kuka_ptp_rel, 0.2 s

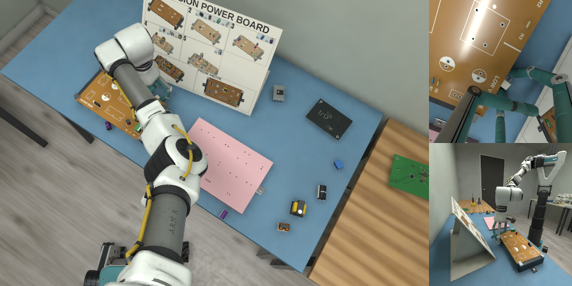R joints 51 8 -57 50 44 -83 69, 671 -117 14, -1 0 -100, 81 -59 0, 55, tips 0 54 154, 21 12 199, -21 12 200. Torso joints 480. Base. Camera 160 -290 983, 34 -3 -94, -1 -100 3

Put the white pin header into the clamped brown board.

PTP_REL {A1 -0.25, A2 0.10, A3 -0.03, A4 0.41, A5 -0.36, A6 0.14, A7 0.37}
GRIP(55.5)
